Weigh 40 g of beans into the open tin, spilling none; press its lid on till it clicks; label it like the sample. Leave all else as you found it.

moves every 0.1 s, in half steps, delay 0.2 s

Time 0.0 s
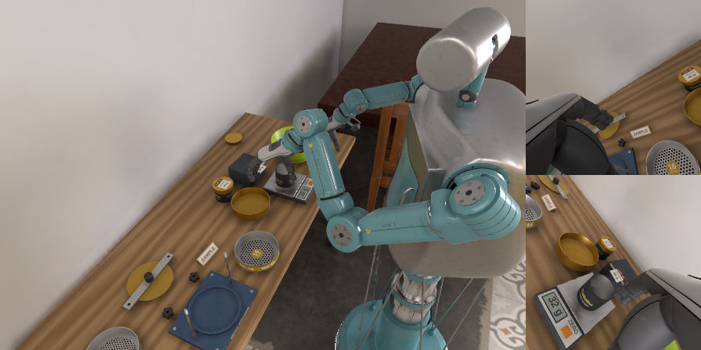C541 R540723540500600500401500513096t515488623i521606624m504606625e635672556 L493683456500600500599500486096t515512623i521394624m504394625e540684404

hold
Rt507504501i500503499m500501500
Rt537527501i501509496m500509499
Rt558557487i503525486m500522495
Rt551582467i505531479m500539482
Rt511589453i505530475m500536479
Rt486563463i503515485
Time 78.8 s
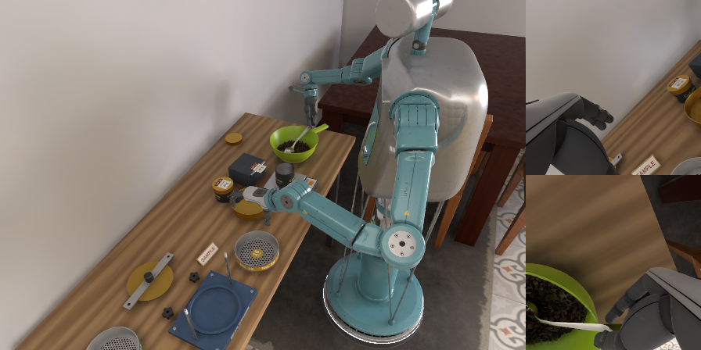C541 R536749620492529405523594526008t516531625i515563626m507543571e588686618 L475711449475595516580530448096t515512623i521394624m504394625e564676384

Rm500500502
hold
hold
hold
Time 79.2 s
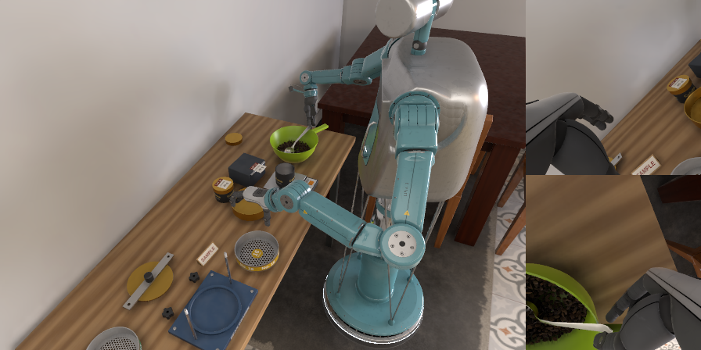C541 R536749620492529405523594526009t516530625i515564626m507543574e588686618 L475711449475595516580530448096t515512623i521394624m504394625e564676384

hold
hold
hold
hold
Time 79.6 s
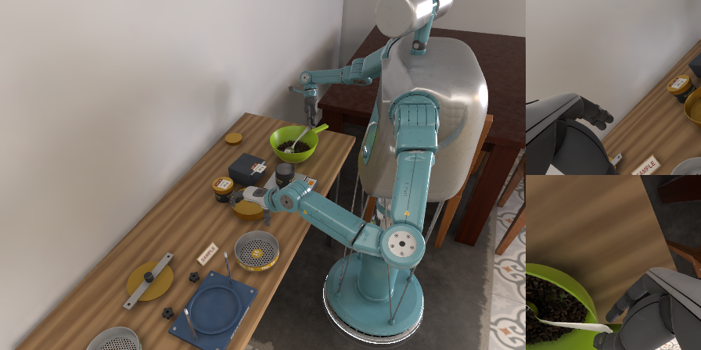C541 R536749620492529405523594526009t516530625i515564626m507543574e588686618 L475711449475595516580530448096t515512623i521394624m504394625e564676384

hold
hold
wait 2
R503498503
R506496507
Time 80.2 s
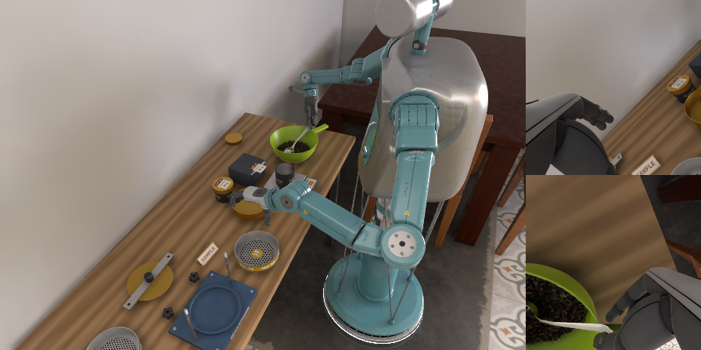C541 R536749620492529405523594526009t516530625i515564626m507543574e588686618 L475711449475595516580530448096t515512623i521394624m504394625e564676384

R512494514
R517490519
R519480520
R517470519
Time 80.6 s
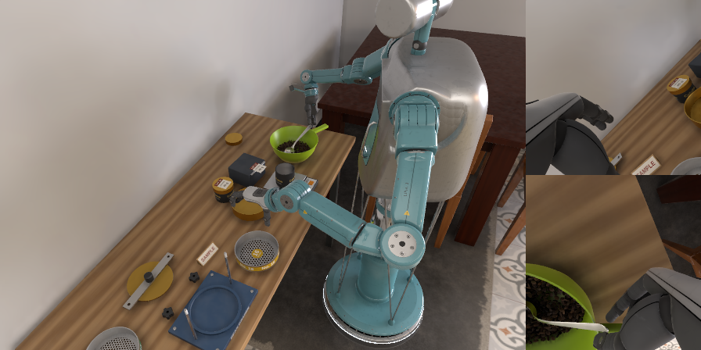C541 R537748622492529405523594526009t516530625i515564626m507543574e589685619 L475711448475595516580530448096t515512623i521394624m504394625e564676384

R512458514504496501500
R506450507511490503500
R499452496520484505500
R491458488527478508500
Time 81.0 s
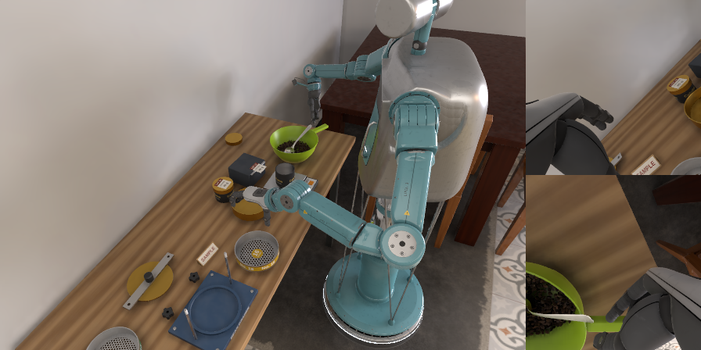C541 R541741626493531405522593529009t516530625i515564626m507543574e596683622 L475711449475595516580530448096t515512623i521394624m504394625e564676384

R485464481531474509500
R480470478533472510500
R479476474533470510500
R477480473533470510500
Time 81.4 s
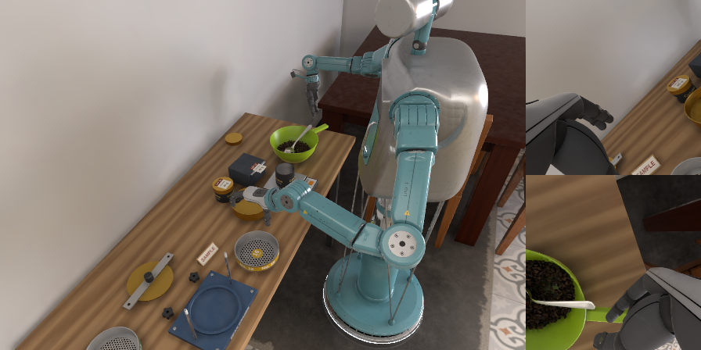C541 R539733623507551414510585551009t516530625i515564626m507543574e601681625 L475711448475595516580530448096t515512623i521394624m504394625e564676384

R476484471533472510500
R478488470533472510500
R478492468533472510500
R478494468533472510500
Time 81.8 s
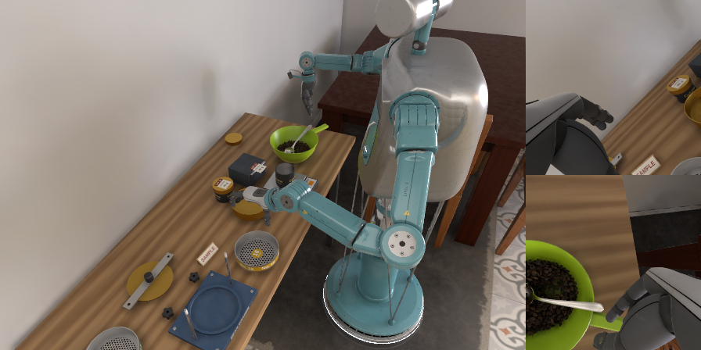C541 R534730618519572433490569571009t516530625i515564626m507543574e601680625 L475711448475595516580530448096t515512623i521394624m504394625e564676384

R478498468533470510500
R478502468533470510500
R480504468535472510500
R480506468535472510500
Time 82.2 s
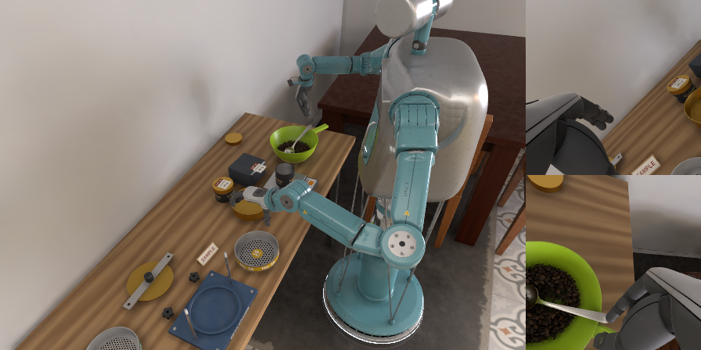C541 R530730613525586455472551581009t516530625i515564626m507543574e598681624 L475711449475595516580530448096t515512623i521394624m504394625e564676384

R480510468533470510500
R482514469533470510500
R485520471534472512500
R485524473534472512500
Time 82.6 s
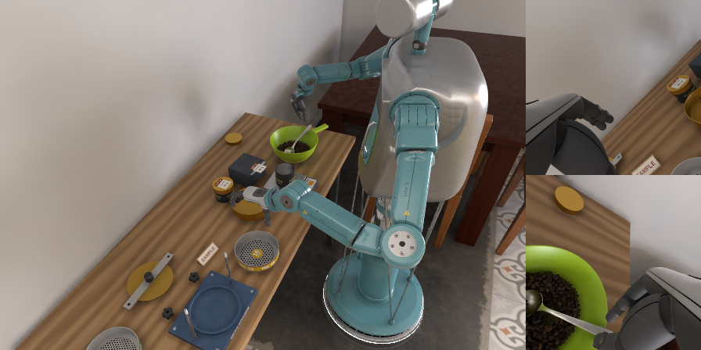C541 R526731608525596485451526583009t516530625i515564626m507543574e594683622 L475711448475595516580530448096t515512623i521394624m504394625e564677384

R488526476533474508500
R491526482529476507500
R495522489520482507500
R499516494514488505500
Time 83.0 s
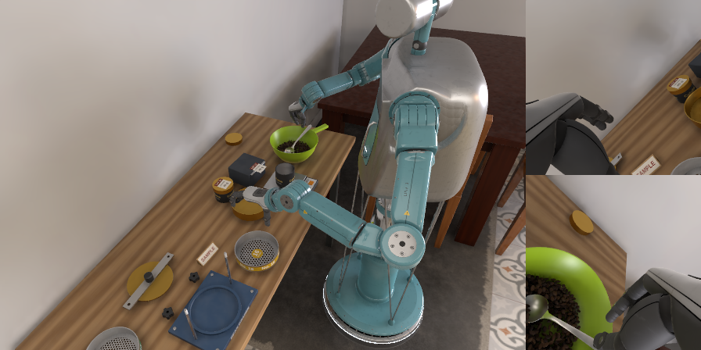C541 R522737603517597517432499573009t516530625i515564626m507543574e592688617 L475711448475595516580530448096t515512623i521394624m504394625e564676384

R499508496
R500504500
hold
hold
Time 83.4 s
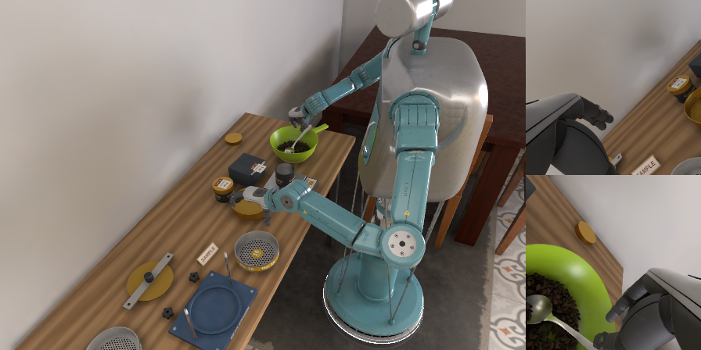C541 R521739602512596526427491567009t516530625i515564626m507543574e592689616 L475711449475595516580530448096t515512623i521394624m504394625e564676384

R500500500
hold
Rt500499500
Rt499493501i499508501
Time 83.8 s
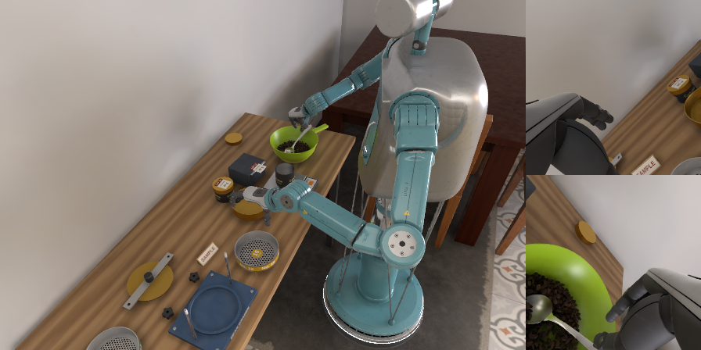C541 R521740602512596526427491567009t516530625i515564626m507543574e592689616 L475711448475595516580530448096t515512623i521394624m504394625e564676384

Rt499480502i499523502
Rt499467500i499532500
Rt500465497i500532496
Ri501520496
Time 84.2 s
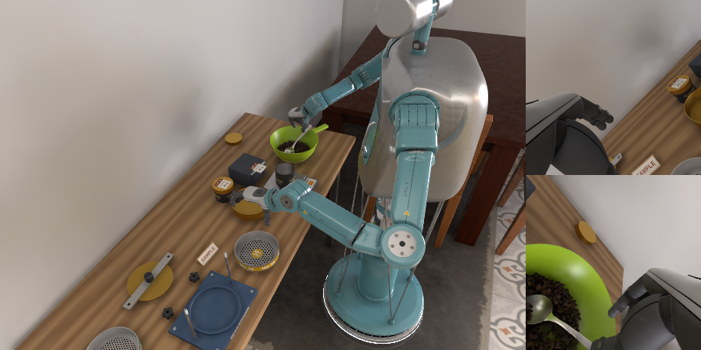C541 R521740602512596526427491567037t514512627i514585628m507543574e592689616 L475711449475595516580530448096t515512623i521394624m504394625e564676384

hold
hold
hold
hold
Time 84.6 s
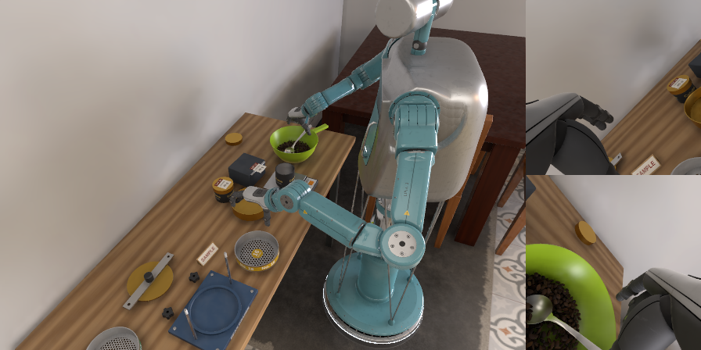C541 R521740602512596526427491567070t515489623i515605624m507543574e592689616 L475711449475595516580530448096t515512623i521394624m504394625e564676384

hold
hold
hold
hold
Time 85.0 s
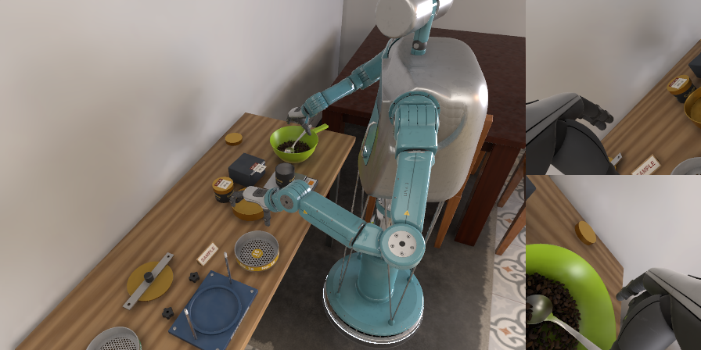C541 R521740602512596526427491567071t515488623i515605624m507543574e592689616 L475711449475595516580530448096t515512623i521394624m504394625e564676384

hold
hold
hold
R500502500t500507502i500492502
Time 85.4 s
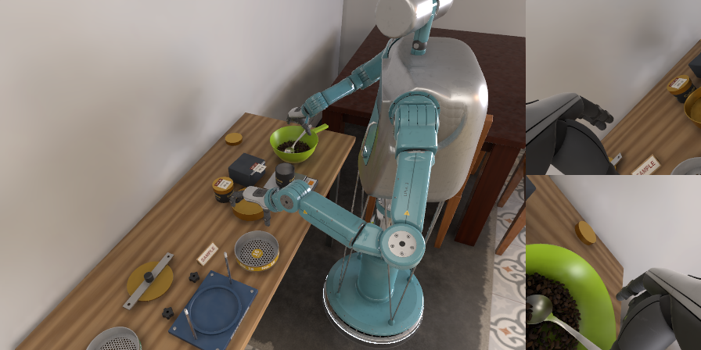C541 R521740602512596526427491567071t515488623i515605624m507543574e592689616 L475711449475595516580530448096t515512623i521394624m504394625e564676384

R500504502t500512502i500487502
R502508501502500500500t500515500i500484497
R503512503t500511497i500488494
R502514501t500508493i500490487
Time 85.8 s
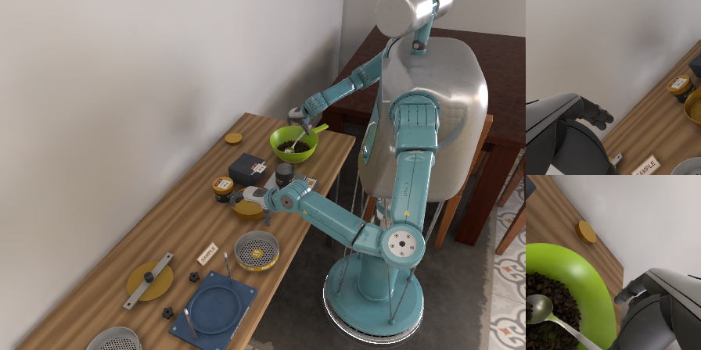C541 R522740602513596527427491567053t515499625i515592625m507543574e593689616 L475711449475595516580530448096t515512623i521394624m504394625e564676384

R500514502500498502500t501509486i501489485
R500516502t501510485i501490489e500498502
R503516503t501511489i501490495
R501514504502498500500t501513494i501491499
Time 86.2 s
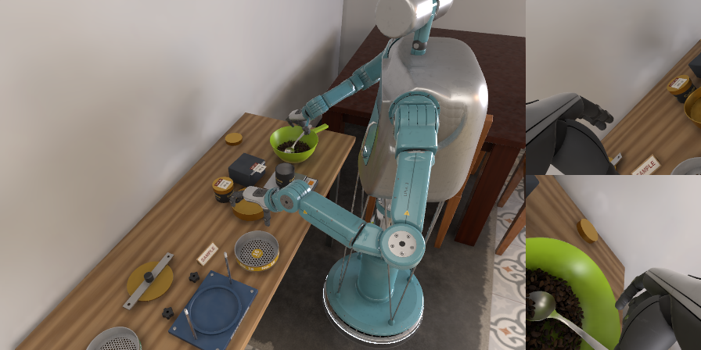C541 R522744602512595527426490567033t516512612i516577609m507543574e593689616 L475711448475595516580530448096t515512623i521394624m504394625e564676384

R503514503i501495500
R502514501t501504499i501496500
R502514501
R500514502500500502500t500499500
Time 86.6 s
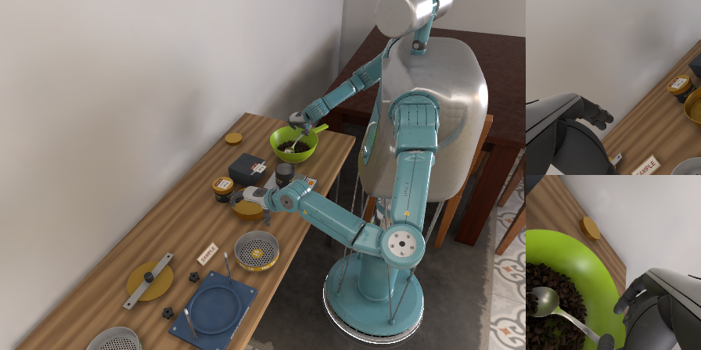C541 R522746603512595528426490566017t517524606i517569608m507543574e594689616 L475711449475595516580530448096t515512623i521394624m504394625e564676384

R501514504t500502500
R501514504502498500500t500503500
R502514501502498500500t500500499i500498500
R502512501t500502499i500496498m500500498
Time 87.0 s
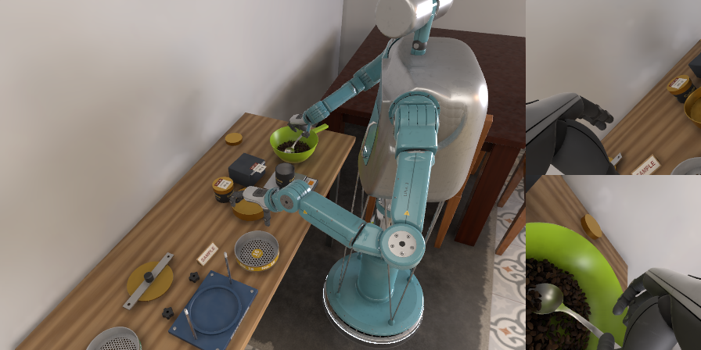C541 R523750604511595529425489566015t517525606i518567608m507543574e594690615 L475711449475595516580530448096t515512623i521394624m504394625e564676384

R502510501t500501500i500499499m499500500
R500508502t500503500i500498499m500500499
R500508502t500501501i499502501m500500501
R501510504
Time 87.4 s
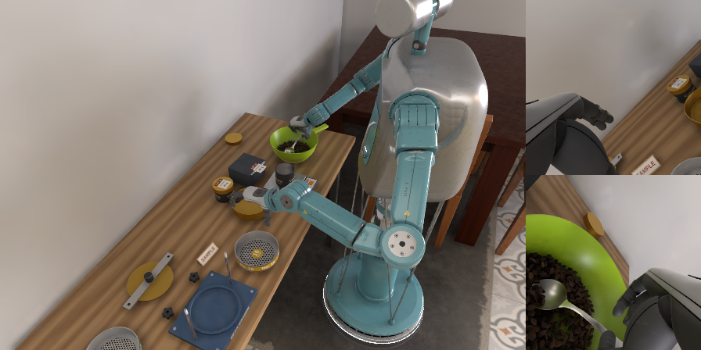C541 R523752604511595530425489565012t517527606i518565607m506543574e595691615 L475711449475595516580530448096t515512623i521394624m504394625e564676384

R501510504
R500508502i500501500
R500508502
R500508502
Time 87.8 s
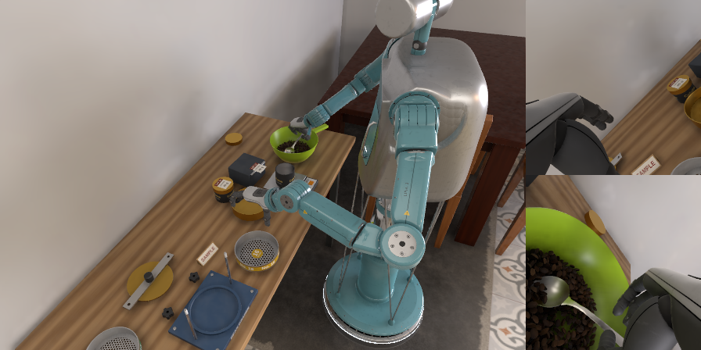C541 R523754605511595530425488565012t517528607i517567608m506543574e595691615 L475711449475595516580530448096t515512623i521394624m504394625e564676384

R500508502
R500508502
R503508503
R502506501
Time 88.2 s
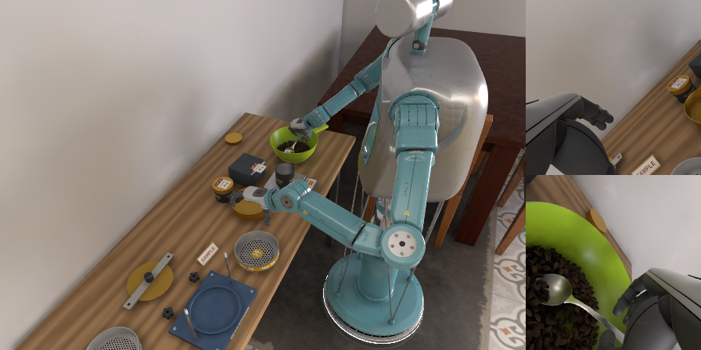C541 R523756605511595529425488565013t517528607i517567608m506543574e595692614 L475711449475595516580530448096t515512623i521394624m504394625e564676384

R500504502
hold
hold
R500500500
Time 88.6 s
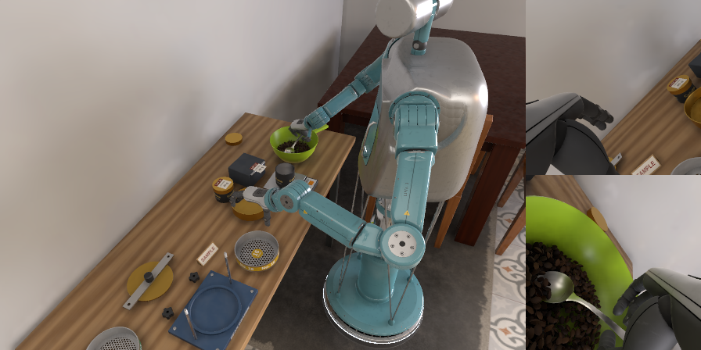C541 R523757606511595529425488565013t517528607i517567608m506543574e596692614 L475711449475595516580530448096t515512623i521394624m504394625e564676384

hold
hold
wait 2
R500502500t500504500i500497500
R500504502t501505500i501495500
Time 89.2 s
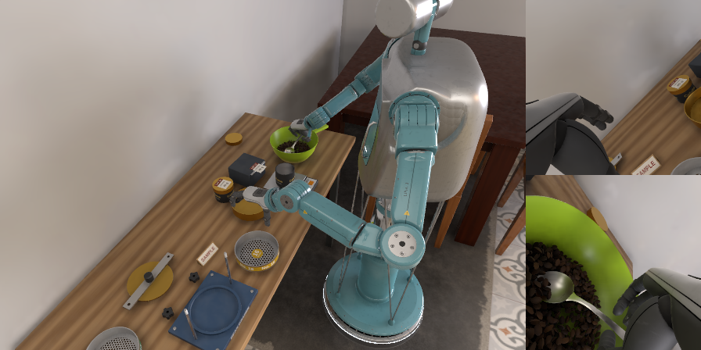C541 R523757606511595529425488565013t517528607i517567608m506543574e596692614 L475711449475595516580530448096t515512623i521394624m504394625e564676384

hold
Ri500495500
Ri500495500
Rt500501500i501495500
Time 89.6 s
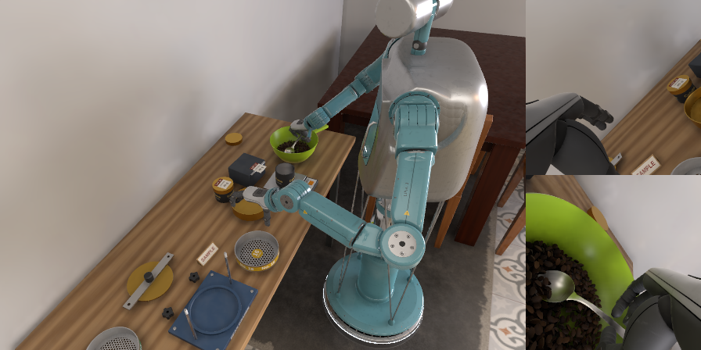C541 R524757606511595529425489565005t518532607i518562608m506543574e596692614 L475711449475595516580530448096t515512623i521394624m504394625e564676384

Rt500502500i501495500
Rt500503500i501495500
Rt500504500i500495500
Rt500502500i499500500
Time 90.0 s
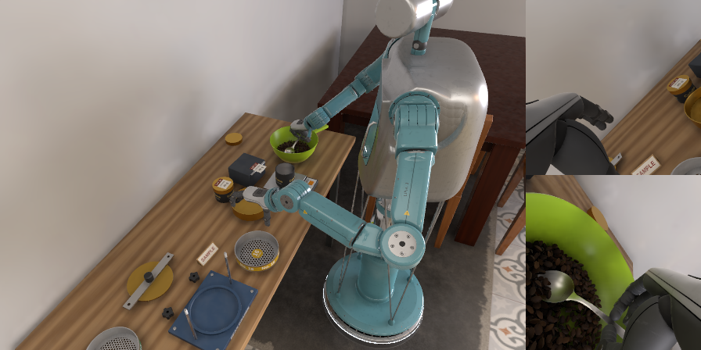C541 R524757606511595529425488565000t518534607i519556608m506543574e596692614 L475711449475595516580530448096t515512623i521394624m504394625e564676384

Rt500500498i500499498m500500499
Rt500502497i501497497m500500497
hold
Ri500497499m500500497
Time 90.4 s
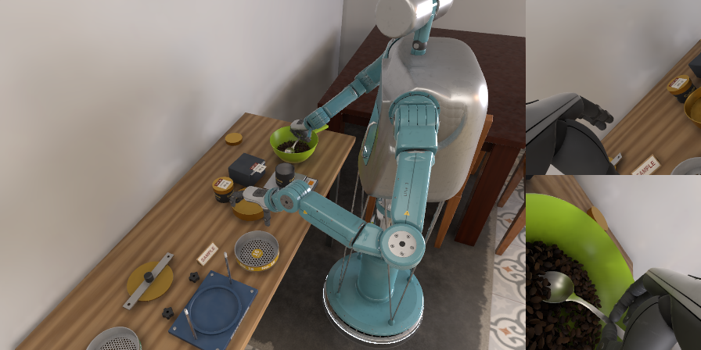C541 R524757606511595529425488565000t518535606i519555607m506543573e596692614 L475711448475595516580530448096t515512623i521394624m504394625e564676384

Rt500502500m500500497
Rm500500497
Rm500500497
Ri500497499m500500497
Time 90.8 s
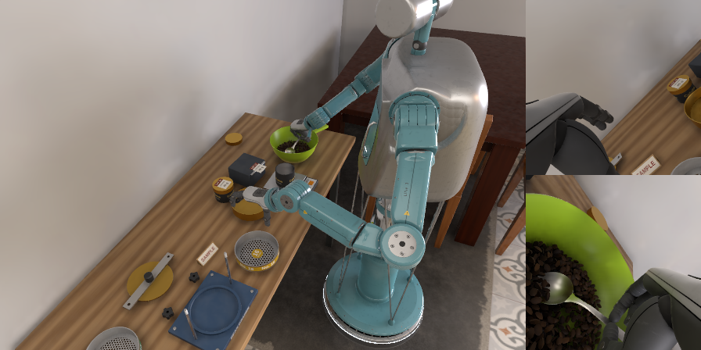C541 R524757606511595529425488565000t518536605i519554607m507543569e596692614 L475711448475595516580530448096t515512623i521394624m504394625e564676384

hold
Rm500501498
hold
hold
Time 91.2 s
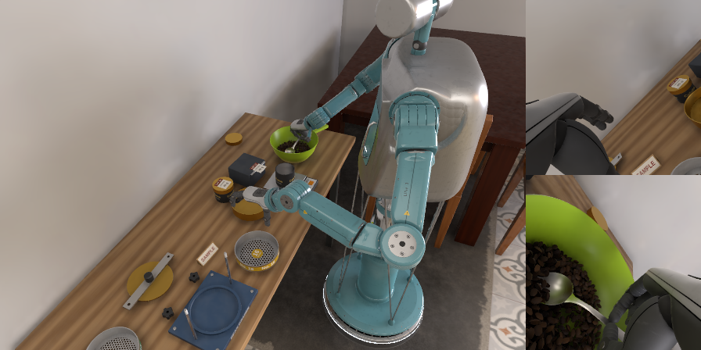C541 R524757606511595529425488565000t518536606i519554607m507544566e596692614 L475711448475595516580530448096t515512623i521394624m504394625e564676384

hold
hold
hold
hold
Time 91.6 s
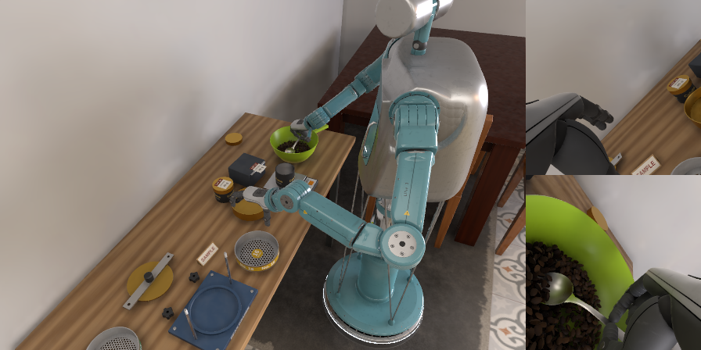C541 R524757606511595529425488565000t518536606i519554607m507544566e596692614 L475711448475595516580530448096t515512623i521394624m504394625e564676384

hold
R500500500
R501490504495502495500
R504480509487504491500
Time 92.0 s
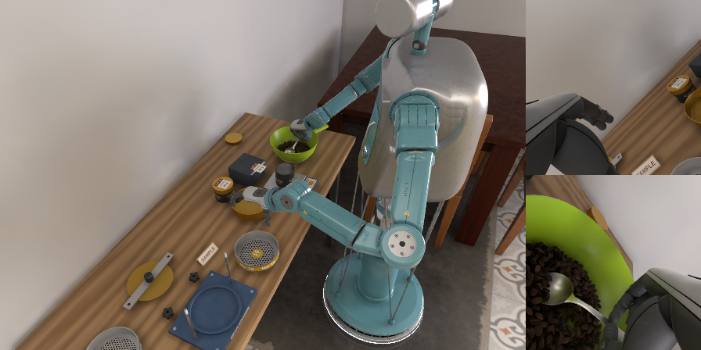C541 R524757606511595529425489565000t518536606i519554607m507544566e596692614 L475711448475595516580530448096t515512623i521394624m504394625e564676384

R508470515485504487500
R509466518487502487500
R503466522494492491500
R494468524501476494500e506464532
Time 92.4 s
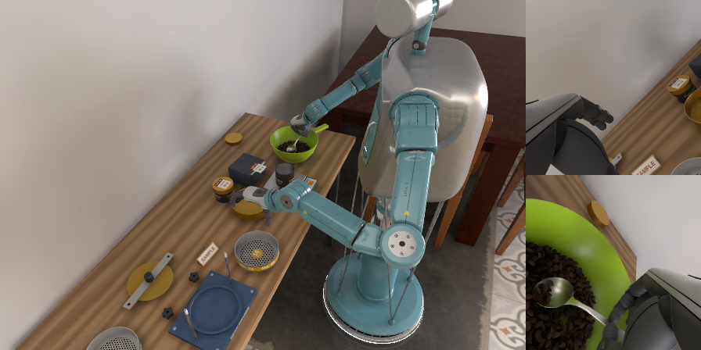C541 R525752608520596520426501567000t518535606i519553607m507544565e596688618 L475711449475595516580530448096t515512623i521394624m504394625e564676384

R482468529507458494500e507456535
R475466533511444495500e511452536
R472468529511438495500
R473472523511440495500
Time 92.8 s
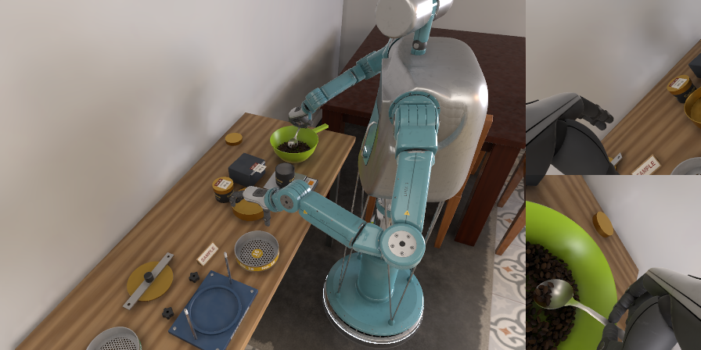C541 R522744615517594529410502544000t518535606i519553607m507544565e598679625 L475711449475595516580530448096t515512623i521394624m504394625e564676384

R477478516510450498500
R484486510506466501500
R491492504502482501500
hold
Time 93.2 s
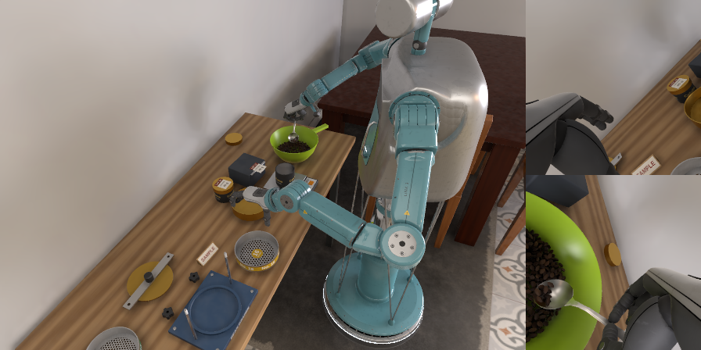C541 R517740619506591540400503509000t518535606i519553607m507544565e600672630 L475711449475595516580530448096t515512623i521394624m504394625e564676384

hold
hold
hold
hold
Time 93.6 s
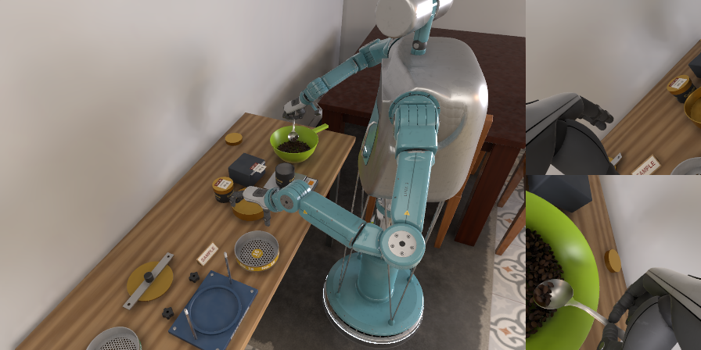C541 R517739619505591540400502507000t518535606i519553607m507544565e601671630 L475711449475595516580530448096t515512623i521394624m504394625e564676384

hold
R493504498503490497500
R486508495507480494500
R486514491509474496500
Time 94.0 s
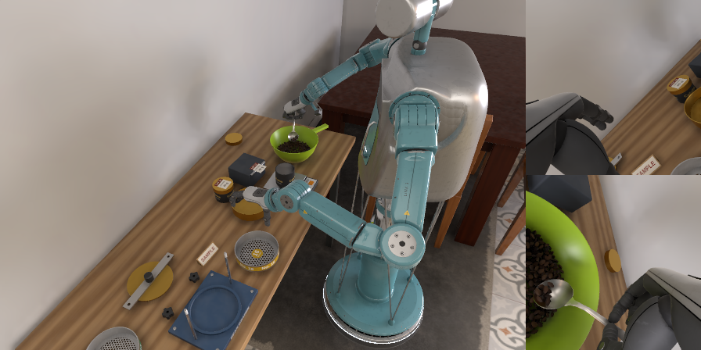C541 R516740619504591541400503504000t518535606i519553607m507544565e600672630 L475711449475595516580530448096t515512623i521394624m504394625e564676384

R487520489509476496500
R494532491508486498500
R498540492
R502538489
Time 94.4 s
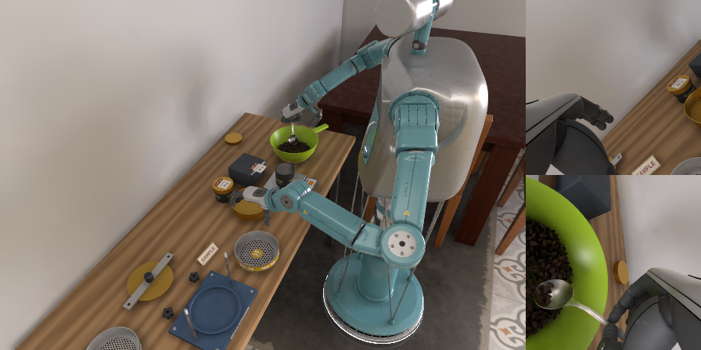C541 R513744617500588547401506489000t518535606i519553607m507544565e598674629 L475711448475595516580530448096t515512623i521394624m504394625e564676384

R501530487
R505522476498500499500
R506516466491500498500
R505508460489500498500
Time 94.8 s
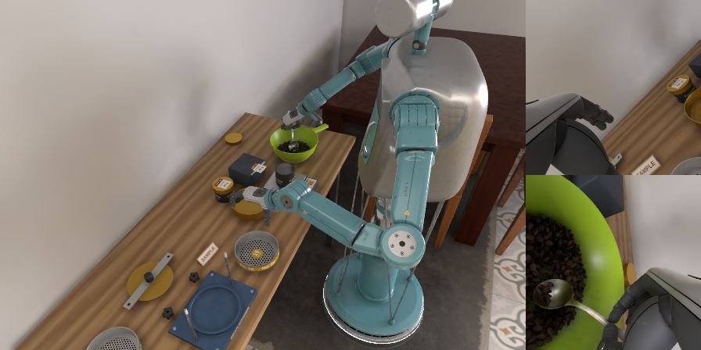C541 R514750615500588548401506489000t518535606i519553607m507544565e597677626 L475711449475595516580530448096t515512623i521394624m504394625e564676384

R505504462487500499500t501503499i501497498m500500499
R505504468485500497500
R505506476483500498500e497492505
R501506487479500497500e500486508
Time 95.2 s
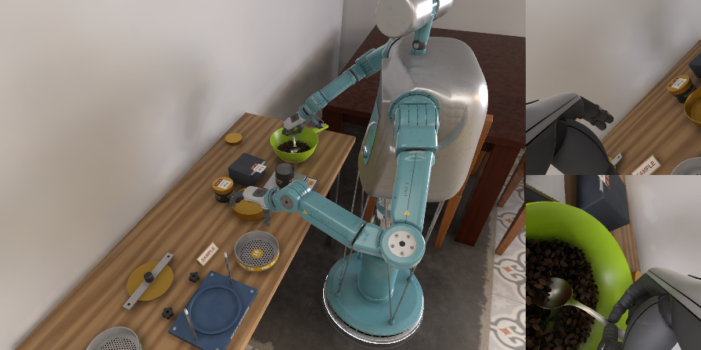C541 R515753606502592539401507488000t518535606i519553607m507544565e597680625 L475711448475595516580530448096t515512623i521394624m504394625e564676384

R501508498472500496500
R499504504470500497500
R498498507472500496500
R498492509472500494500
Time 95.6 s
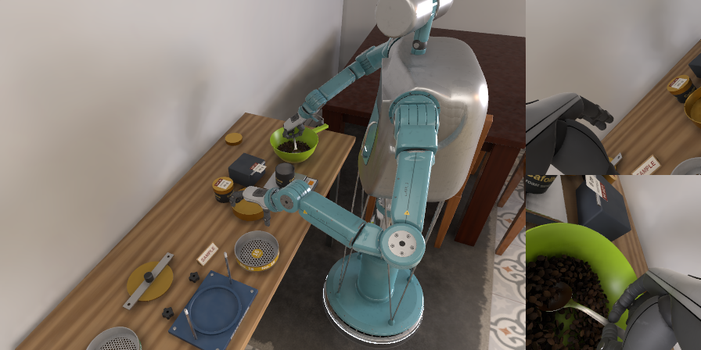C541 R515754604504598521401506487000t518535606i519553607m507544565e597676627 L475711449475595516580530448096t515512623i521394624m504394625e564676384

R500486508470500495500
R498480511466500496500
R499476515464500494500
R497470521464500494500
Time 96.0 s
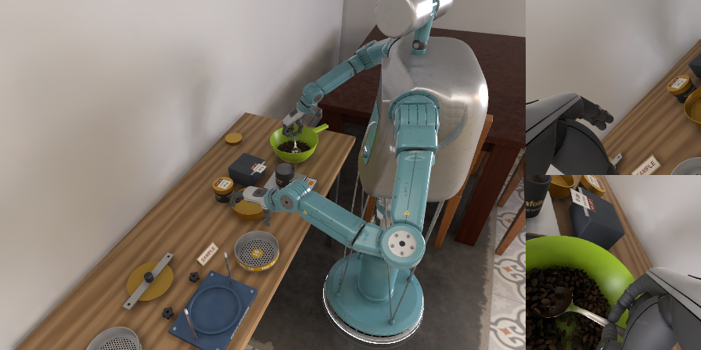C541 R515752605507600499401506485000t518535607i520553607m507544565e598671630 L475711448475595516580530448096t515512623i521394624m504394625e564676384

R496466526464500494500
R495464530464502494500
R495466530468500495500
R495476524475500498500
